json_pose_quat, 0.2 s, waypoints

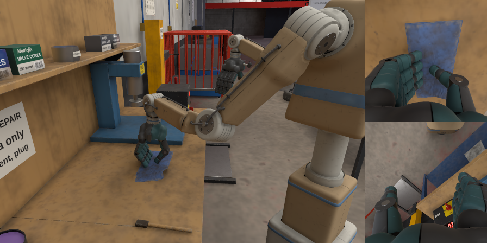R 662 -242 228, 0 0 -100, 0 100 0, 156, tips 0 -96 181, 43 93 184, 14 93 184, -14 93 184, -43 93 184. L 569 401 29, 7 6 -100, -71 -69 -9, 17, tips 0 22 180, 43 -20 183, 14 -20 183, -14 -20 183, -43 -20 183. Camera -265 893 596, 72 -58 -38, -63 -78 -1
{"right": {"position": [0.662, -0.242, 0.228], "rotation": [0.001, 0.000, -1.000, 0.001], "gripper": 0.156, "thumb": [0.000, -0.096, 0.181], "index": [0.043, 0.093, 0.184], "middle": [0.014, 0.093, 0.184], "ring": [-0.014, 0.093, 0.184], "little": [-0.043, 0.093, 0.184]}, "left": {"position": [0.569, 0.401, 0.029], "rotation": [0.039, -0.920, 0.389, -0.020], "gripper": 0.017, "thumb": [0.000, 0.022, 0.180], "index": [0.043, -0.020, 0.183], "middle": [0.014, -0.020, 0.183], "ring": [-0.014, -0.020, 0.183], "little": [-0.043, -0.020, 0.183]}}

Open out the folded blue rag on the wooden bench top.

{"right": {"position": [0.662, -0.241, 0.228]}, "left": {"position": [0.569, 0.395, 0.046], "rotation": [0.031, -0.921, 0.388, -0.019], "gripper": 0.021, "thumb": [0.000, 0.027, 0.181], "index": [0.043, -0.020, 0.184], "middle": [0.014, -0.020, 0.184], "ring": [-0.014, -0.020, 0.184], "little": [-0.043, -0.020, 0.184]}}
